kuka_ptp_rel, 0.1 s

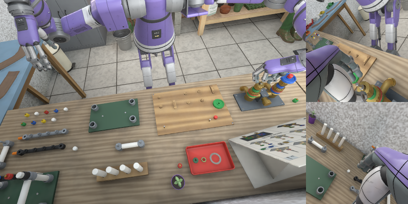R joints 3 70 78 124 91 -110 15, 295 -437 317, 0 0 -100, 100 0 0, 96, tips 15 -12 123, 21 106 124, 4 106 125, -13 107 122. L joints 131 61 -116 66 135 -99 -116, 457 389 154, 0 0 -100, 47 88 1, 30, tips 16 -26 124, 25 -70 125, 6 -71 125, -10 -43 56. Torso joints 441. Base. Camera 791 -78 663, -53 -1 -85, 14 99 -9

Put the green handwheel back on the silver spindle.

L: PTP_REL {A1 1.34, A2 0.17, A3 0.93, A4 0.15, A5 0.00, A6 -1.33, A7 1.73}
L: GRIP(54.6)
L: SET_thumb({thumb_x 0.0, thumb_y 5.8, thumb_z 0.0})
L: SET_index({index_x 0.0, index_y -5.4, index_z 0.0})
L: SET_middle({middle_x 0.0, middle_y -4.9, middle_z -0.1})
L: SET_ring({ring_x 0.0, ring_y -1.0, ring_z 1.0})
